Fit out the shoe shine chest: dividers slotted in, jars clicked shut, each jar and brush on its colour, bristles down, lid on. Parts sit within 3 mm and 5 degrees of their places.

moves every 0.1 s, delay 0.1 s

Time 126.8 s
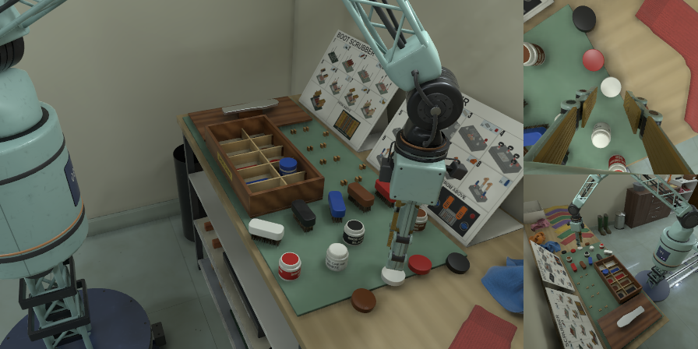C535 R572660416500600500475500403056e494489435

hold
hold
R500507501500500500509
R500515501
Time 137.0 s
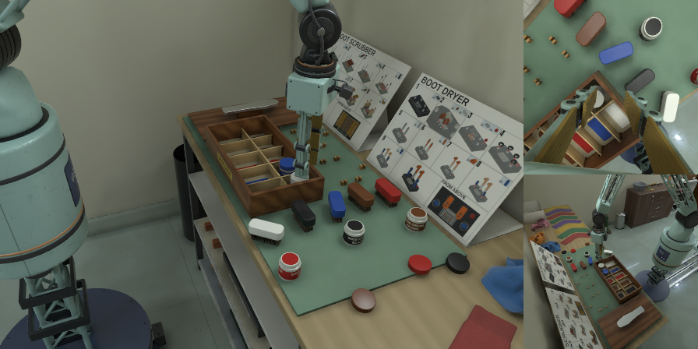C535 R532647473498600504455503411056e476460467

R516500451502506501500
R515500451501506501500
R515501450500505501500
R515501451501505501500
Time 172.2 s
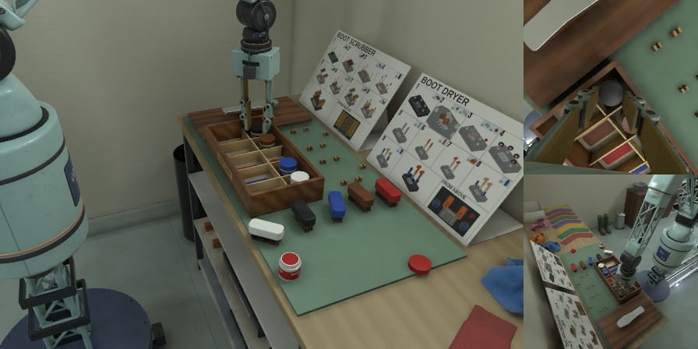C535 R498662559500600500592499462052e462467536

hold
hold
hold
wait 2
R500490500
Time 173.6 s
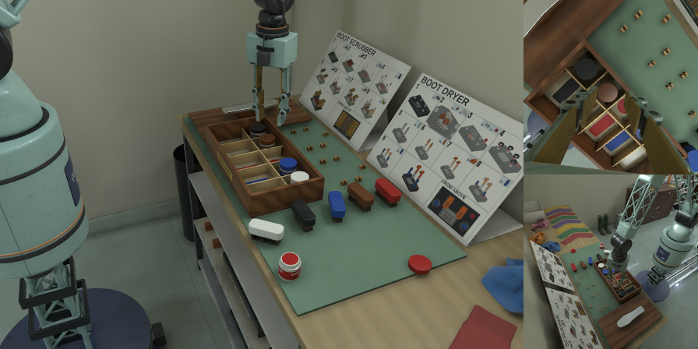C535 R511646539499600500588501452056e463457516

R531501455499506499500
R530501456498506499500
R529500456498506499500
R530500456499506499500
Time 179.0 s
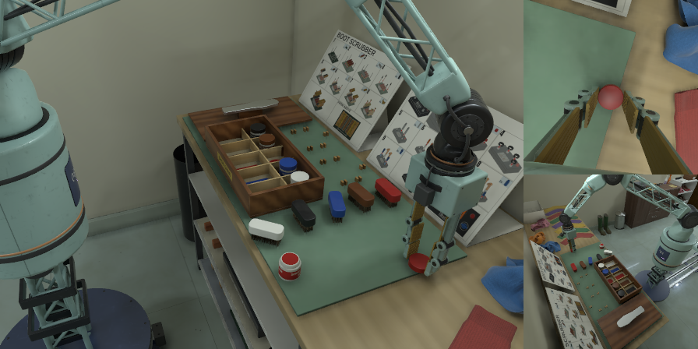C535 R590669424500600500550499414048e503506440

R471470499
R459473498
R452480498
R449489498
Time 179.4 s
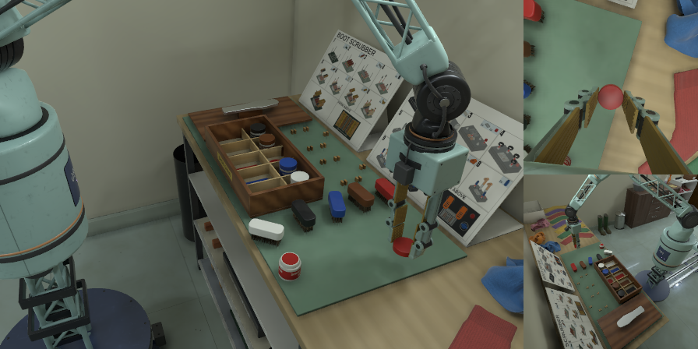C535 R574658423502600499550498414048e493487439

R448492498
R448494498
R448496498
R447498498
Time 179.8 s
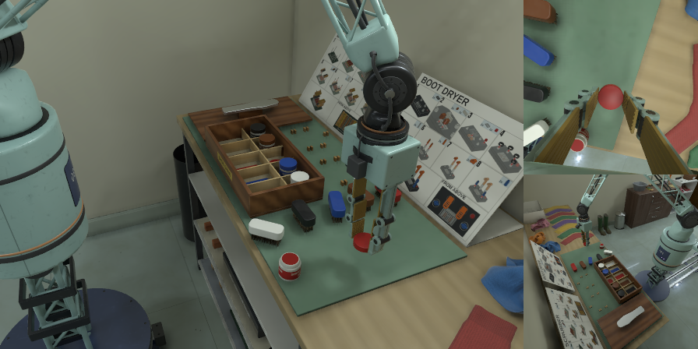C535 R552655422502600499550498414048e484474438

R448499498
R449500498
R452500498
R463501498
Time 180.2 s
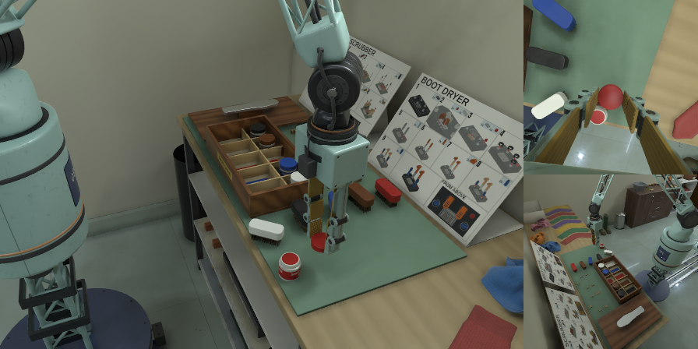C535 R530655421502600500550499414048e476465435

R475501499
R488501500
hold
hold
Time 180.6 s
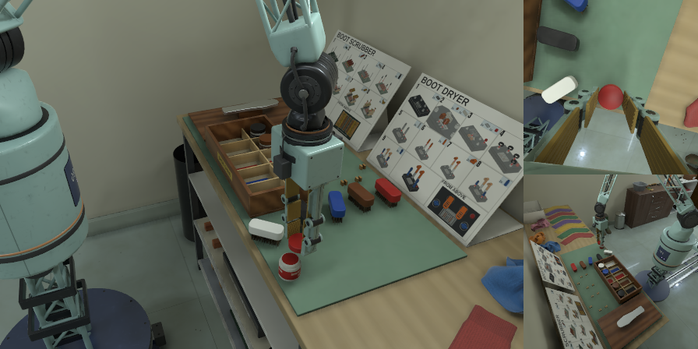C535 R523655420500600500550500414048e474463434

hold
R492502496
R486506492
R487515492
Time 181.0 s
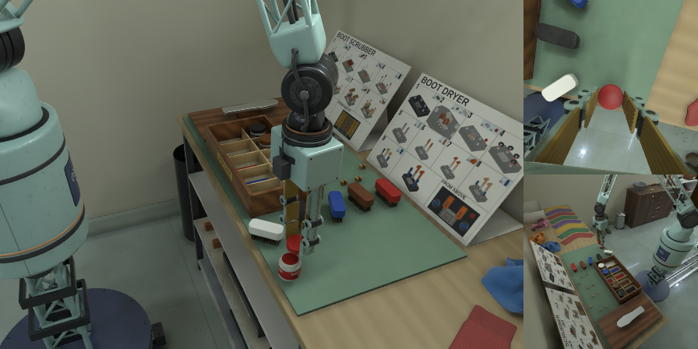C535 R520656419500600500550500414048e474464433

R493521496
R498520499
R499514500
R500511500
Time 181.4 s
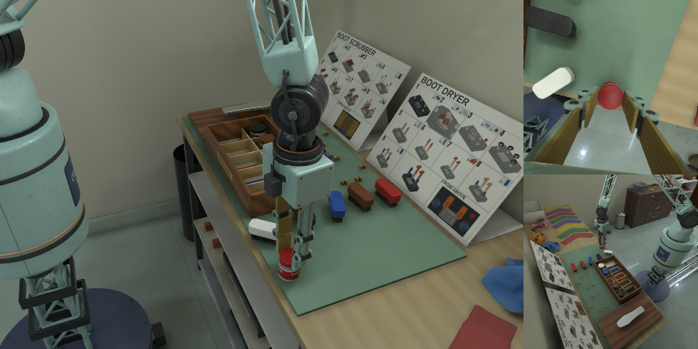C535 R518664418499600500550500414048e478469430

R500511500
hold
hold
hold
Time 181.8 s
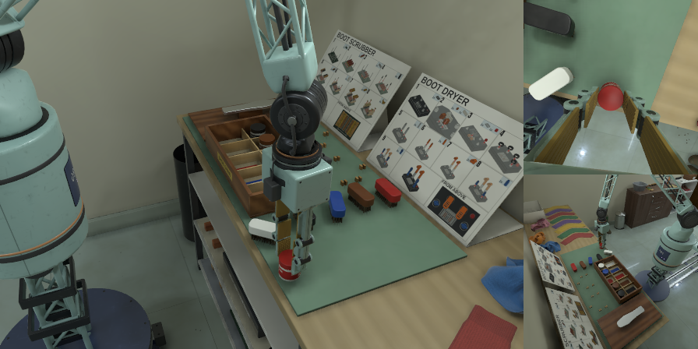C535 R518665418500600500551500414049e479470430

hold
R500494500
R500482502
R499468513
R499462527
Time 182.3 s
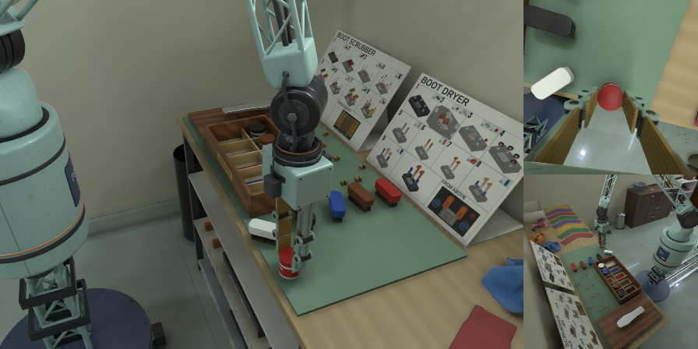C535 R518660418500600500550500414048e475464432

R499467540
R499476548
R498485553
R498488555
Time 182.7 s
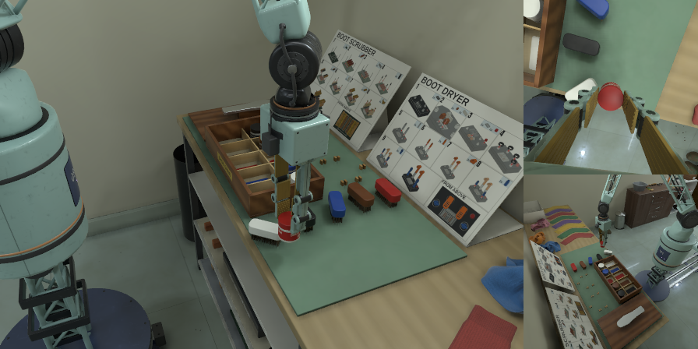C535 R517648436500600498550498414048e469455449

R498492556
R497495556
R498496556
R498497556
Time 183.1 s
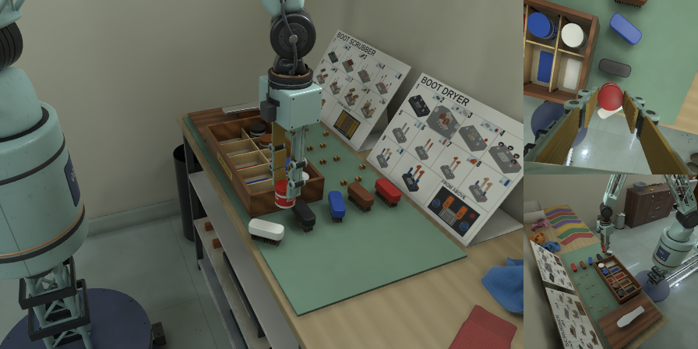C535 R516644461500600498550498414048e468452466

R498499556
R498500556
R498500556
R498500556
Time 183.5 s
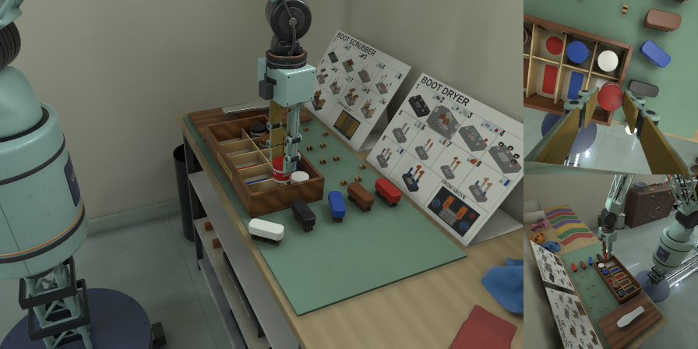C535 R515644485500600498550498414048e467451483

R498500557
R499500556
R498500555
R498500553
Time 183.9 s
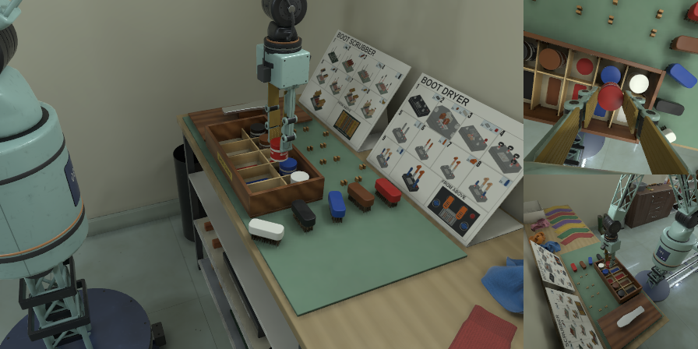C535 R514644509500600498550498414048e464453499

R499500543
R499500529
R500500514
hold
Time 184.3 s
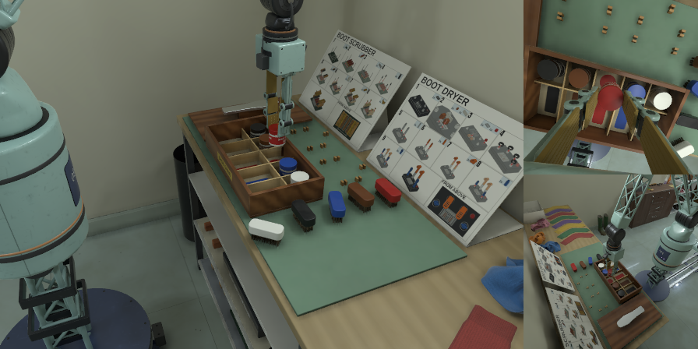C535 R513644525500600498550498414048e463454508

hold
hold
R501508500
R501518500
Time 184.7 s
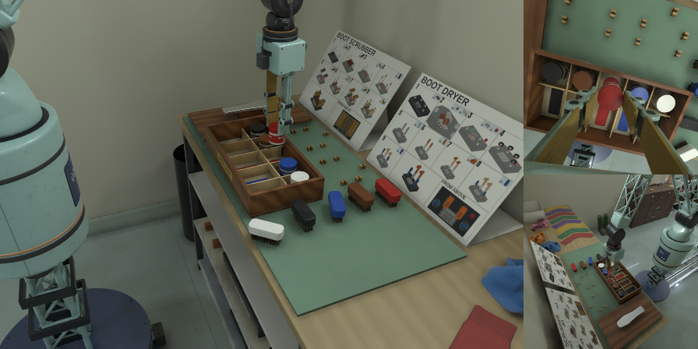C535 R513644526500600500550500414048e464455507

R501530500
R501535500
R500532500
R500522500
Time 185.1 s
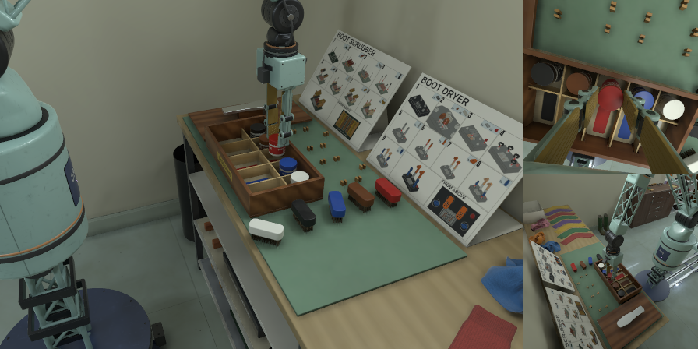C535 R514657526499600499550500414048e473465511

R499512500
R500508500
R500504500
hold
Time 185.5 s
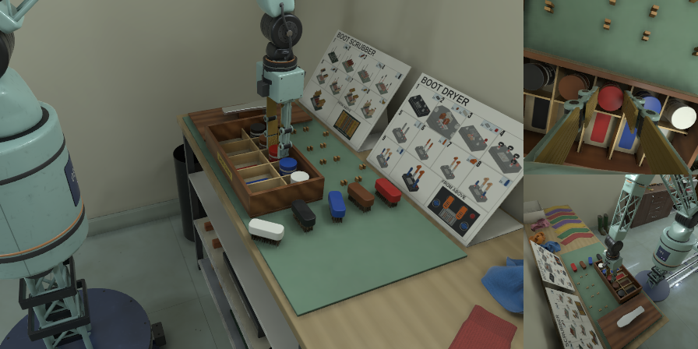C535 R513663526500600500550500414048e475468511

hold
R500500500500500500510
R500500500500500500507
hold
hold
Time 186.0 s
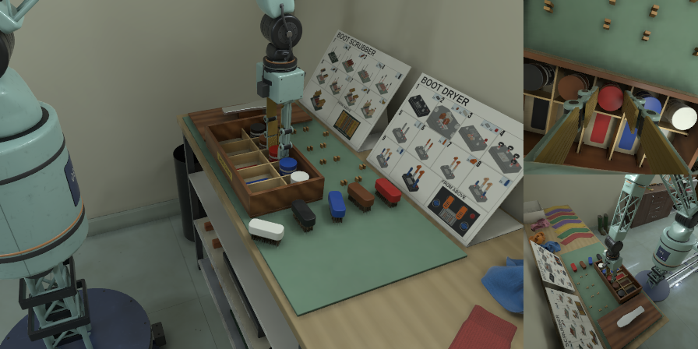C535 R513663526500600500550500414058e475468511

hold
hold
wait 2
R500491500
R501480499500499500500
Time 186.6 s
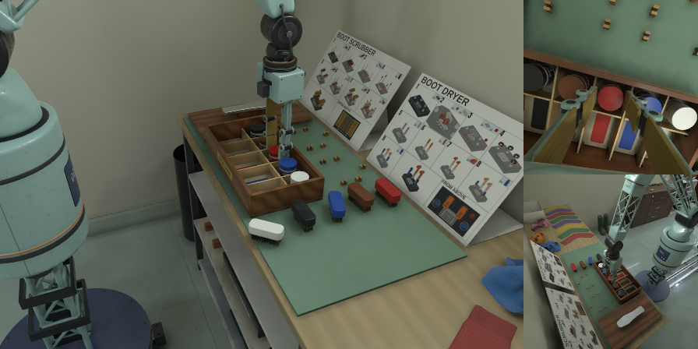C535 R514662526500600500550500414056e474467511

R502470495500495500500
R506469490500489501500
R513479479500485501500
R520492470500483501500
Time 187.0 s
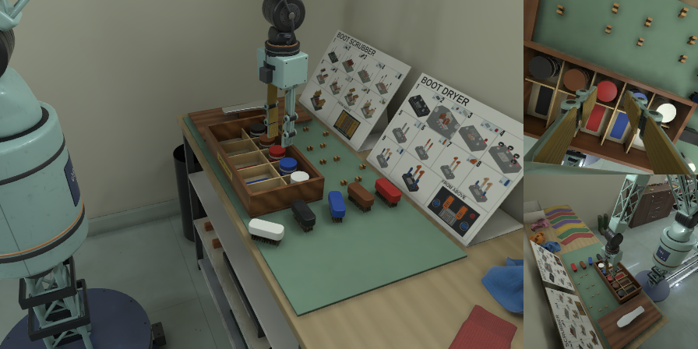C535 R516650521500600500562500422056e469458505

R523500465500483500500
R523501464500483500500
R522500464500483500500
R523501464499483499500
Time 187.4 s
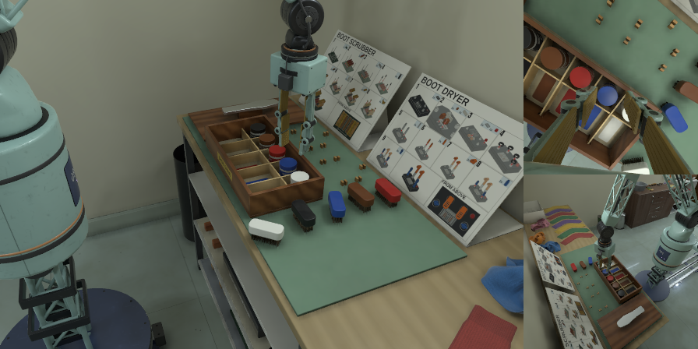C535 R526650505499600501581502441056e474460493

R522500465499483499500
R522500465499483499500
R523501464499483499500
R522501465499483499500
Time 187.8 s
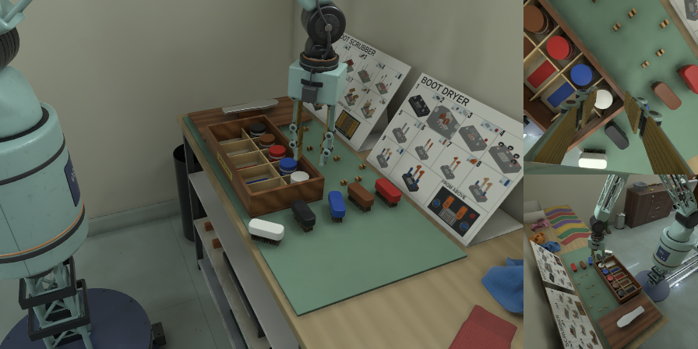C535 R536650490499600501593501464056e478463482

R522501465499483499500
R522503465499483499500
R521507467499484499500
R520511470499485498500
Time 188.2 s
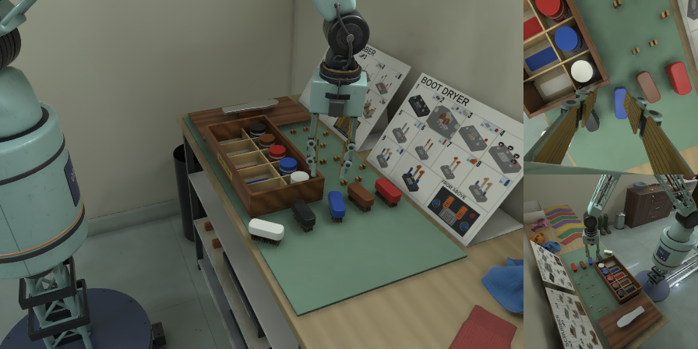C535 R546651475499600501599502490056e483468472

R513512479499488498500
R506512489499492499500
R503508497
hold
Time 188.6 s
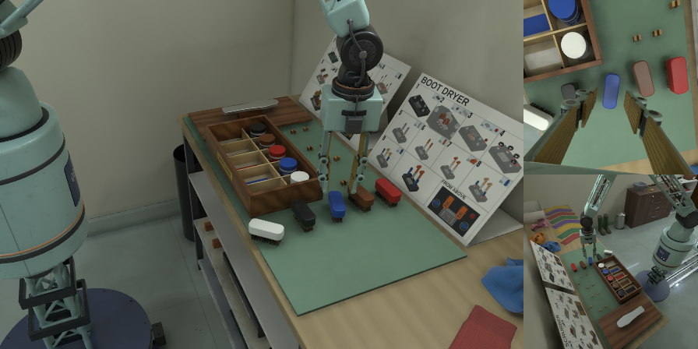C535 R550656469499600501600501503056e486472468

R499500501499500499500
hold
R500502500
R500510500
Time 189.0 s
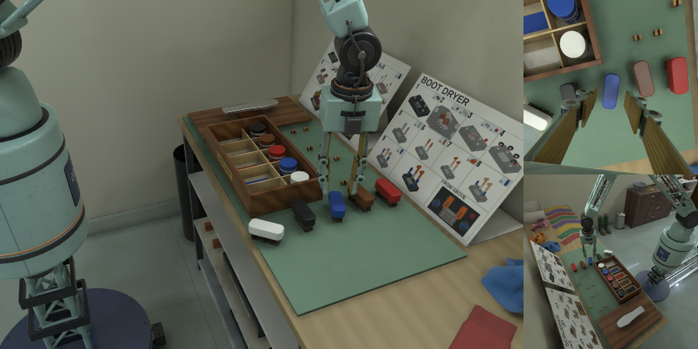C535 R550656469500600500600500503056e486472468

R499519501
R499523501
R500521501
R501512500
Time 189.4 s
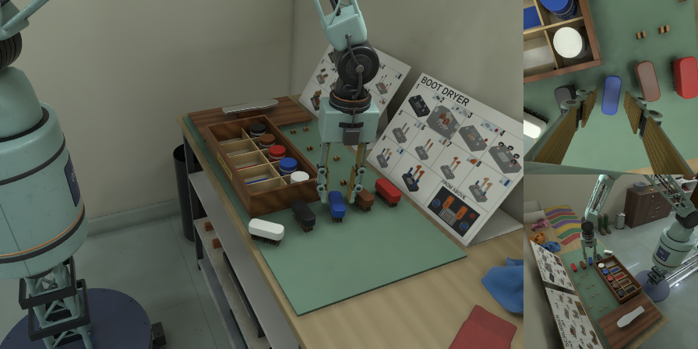C535 R550665469500600500600500503056e491478469

R500504500
hold
hold
R500500500500500500460
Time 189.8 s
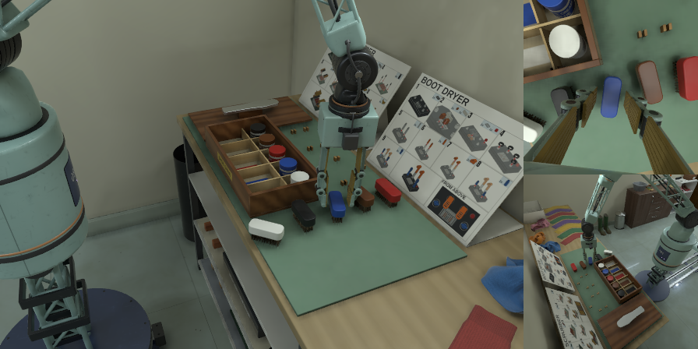C535 R550666469500600500600500503056e491479469

R500500500500500500460
R500500500500500500460
R500500500500500500460
R500500500500500500466
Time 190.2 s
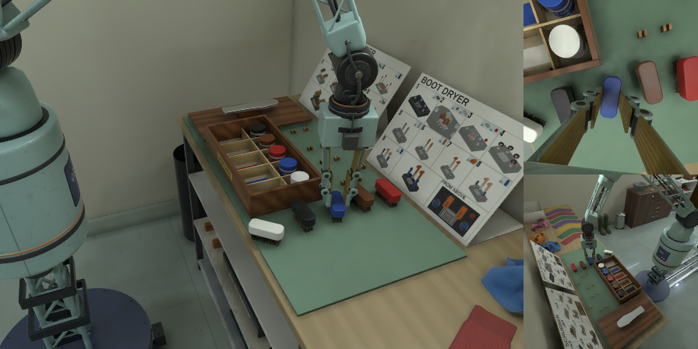C535 R550666469500600500600500503033e491479469

hold
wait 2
R500491500500501500500
R500480500500504500500
R498469501500510500500
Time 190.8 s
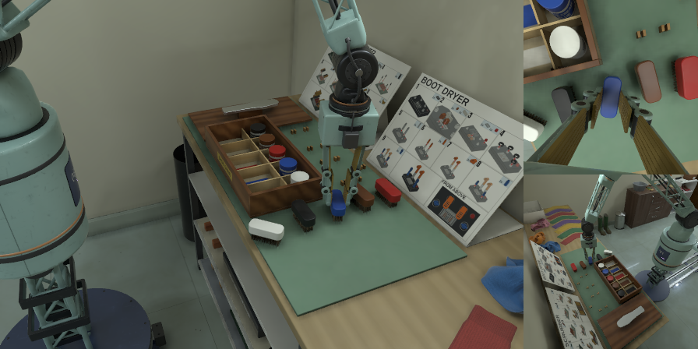C535 R550662469500600500600500500033e489476469

R495464502500515500500
R490462505500517501500
R485465509500518501500
R479472513500518501500
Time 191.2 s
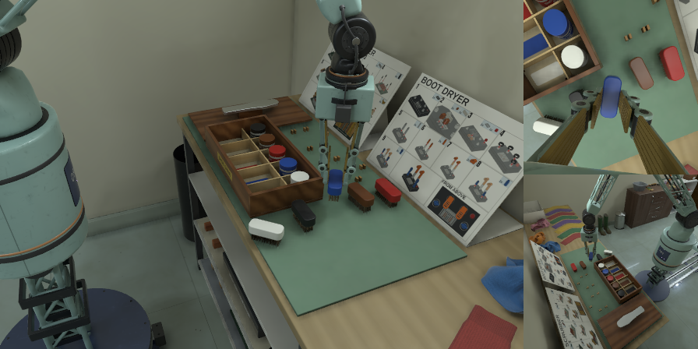C535 R546646471501600500597499475033e479463470

R471480517500518501500
R468490519500518501500
R466496520500518502500
R465499520501518502500
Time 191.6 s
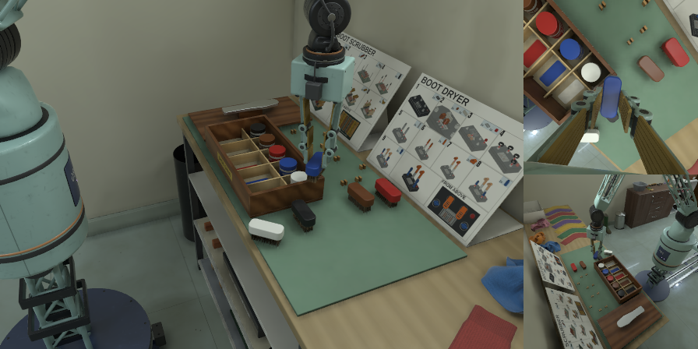C535 R532640479502600499586498449033e470454476

R464500520501518502500
R464501520501518502500
R465500520501518502500
R464500520501518501500
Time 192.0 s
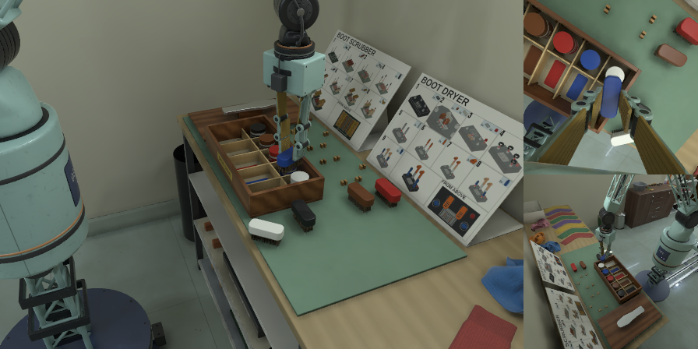C535 R517640488501600500569499427033e465449482

R464501520501518501500
R466503520501518501500
R469505518501517502500
R477508513501513502500
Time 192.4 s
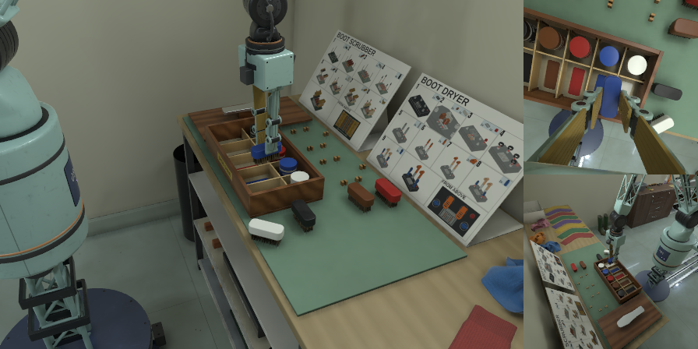C535 R502642496502600500546499411033e460446488

R486509507501509502500
R495507503
R499503501500501501500
hold
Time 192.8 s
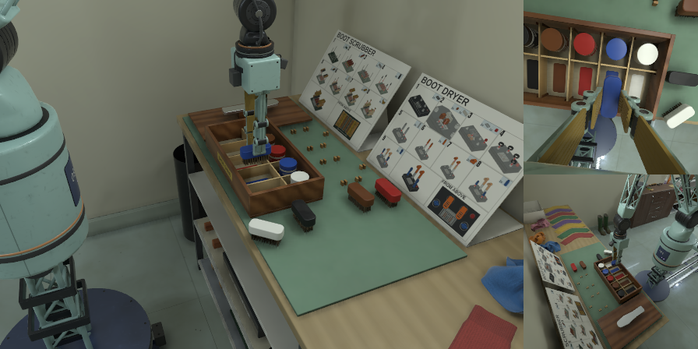C535 R498644498500600500539500408033e461448490

hold
R500508500
R500518500
R501530500
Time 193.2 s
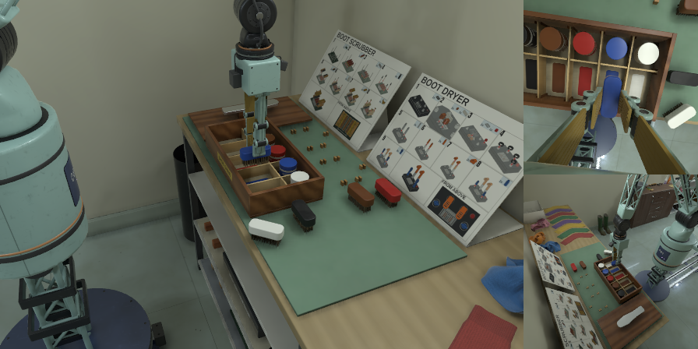C535 R498648498500600500539500408033e464451491

R500535499
R501531499
R500522500
R500514500
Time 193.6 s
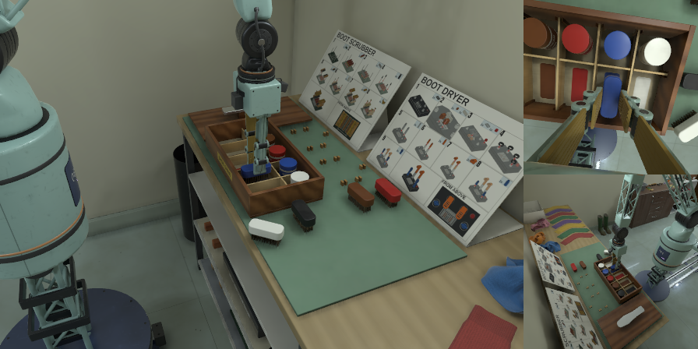C535 R498661498500600500539500408033e474461493

R500509500500500500500
R500504500
hold
hold
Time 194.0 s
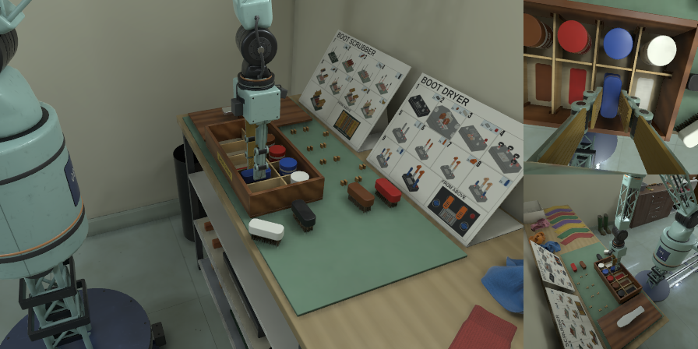C535 R498663498500600500539500408033e476463493

R500500500500500500510
R500500500500500500509
hold
hold
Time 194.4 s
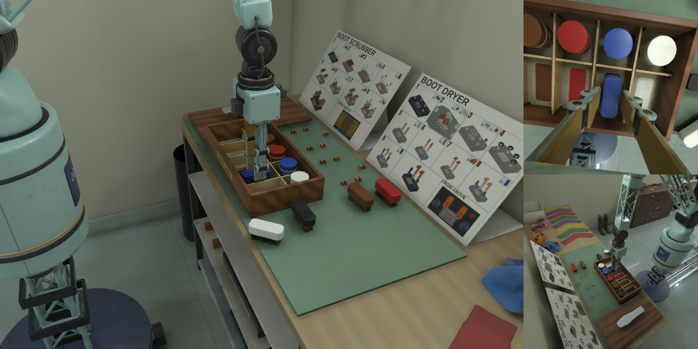C535 R498663498500600500539500408042e476463493

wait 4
R500490500
R500479498500502500500
R501473485500508500500
R503476470500514500500
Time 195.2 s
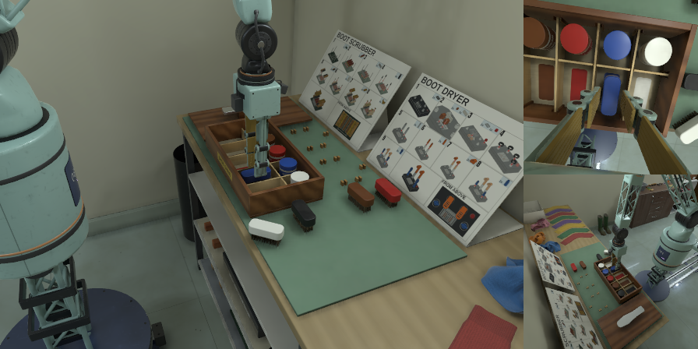C535 R498657497500600500536500407042e471457490

R505484458500517501500
R505492452500518501500
R506498449500519500500
R506500449499519500500
